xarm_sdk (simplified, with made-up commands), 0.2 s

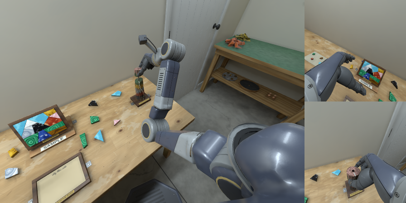R 606 -150 1068, 24 54 -80, 94 -35 5, 24, tips 15 18 125, 14 71 125, 7 45 62, -10 42 56, -22 42 51. L 362 422 1086, 66 -38 -64, -50 -87 0, 96, tips 15 12 123, 21 -106 124, 4 -106 125, -13 -107 122, -28 -104 102. Base. Head -21 48. Camera 107 -27 1395, 62 -24 -74, -36 -93 0
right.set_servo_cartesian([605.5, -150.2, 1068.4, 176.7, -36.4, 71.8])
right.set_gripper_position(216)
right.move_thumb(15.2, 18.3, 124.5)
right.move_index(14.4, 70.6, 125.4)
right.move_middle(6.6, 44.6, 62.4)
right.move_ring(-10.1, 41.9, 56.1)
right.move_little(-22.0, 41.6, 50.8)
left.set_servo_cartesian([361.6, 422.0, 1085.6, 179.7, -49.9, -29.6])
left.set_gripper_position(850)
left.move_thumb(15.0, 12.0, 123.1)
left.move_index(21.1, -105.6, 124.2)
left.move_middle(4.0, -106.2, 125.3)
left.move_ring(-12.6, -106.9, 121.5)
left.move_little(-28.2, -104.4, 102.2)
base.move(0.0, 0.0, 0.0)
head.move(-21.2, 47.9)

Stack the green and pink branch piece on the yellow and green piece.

right.set_servo_cartesian([629.0, -151.4, 1074.7, 175.5, -35.8, 70.4])
right.set_gripper_position(84)
right.move_thumb(16.2, 39.8, 119.6)
right.move_index(17.6, 49.8, 119.6)
right.move_middle(6.6, 44.9, 63.3)
right.move_ring(-10.6, 41.5, 56.9)
right.move_little(-21.6, 41.7, 50.7)
left.set_servo_cartesian([361.3, 422.0, 1085.7, 179.8, -49.9, -29.6])
base.move(-0.1, -0.1, 0.0)
